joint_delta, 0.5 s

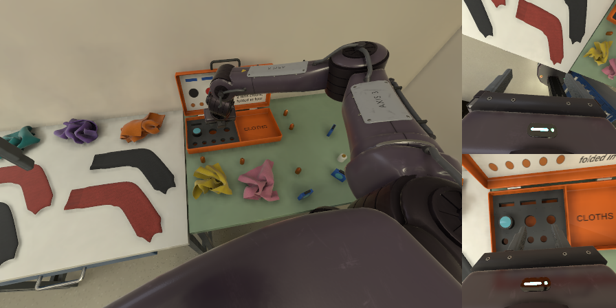R joints 93 39 -108 89 -60 -25 -28, 629 -222 110, 49 -13 -86, -26 -97 0, 52. L joints 164 40 -147 109 -78 48 -42, 428 281 376, 0 -1 -100, 2 -100 1, 110. Torso joints 738. Base. Head -26 54. Camera 122 -32 638, 52 -25 -82, -43 -90 0

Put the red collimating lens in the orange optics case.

R516705489652498465483500 L499499500500500499500500 B500500500
